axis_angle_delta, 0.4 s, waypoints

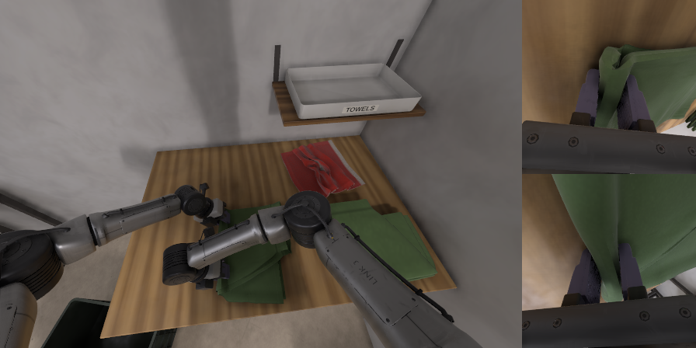R 364 90 20, -4 -43 -90, -8 -90 43, 23. L 540 73 20, -3 -42 -91, -7 -90 43, 23. Base. Camera 234 -11 666, 60 -11 -80, -19 -98 0

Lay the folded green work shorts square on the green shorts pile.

right position: -0.1 -1.4 -0.1; rotation: -1.00 0.00 0.01 1.5; gripper: 0.9
left position: -0.2 -1.4 -0.1; rotation: -0.99 0.09 -0.07 1.7; gripper: 0.8
base: 0.0 0.0 0.0
